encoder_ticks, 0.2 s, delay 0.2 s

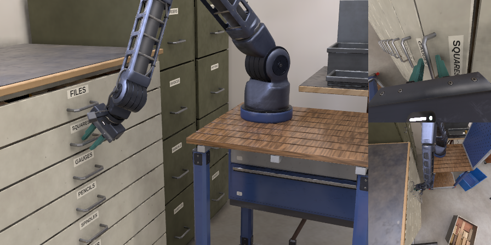R joints -59 39 13 113 -84 50 49, 519 531 877, 71 0 -71, 71 0 71, 30. Camera -384 1650 1328, 44 -86 -27, -89 -45 -2
1372,2489,2200,3333,1092,2616,2608,30

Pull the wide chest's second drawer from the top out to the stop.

1371,2490,2201,3333,1092,2616,2610,0
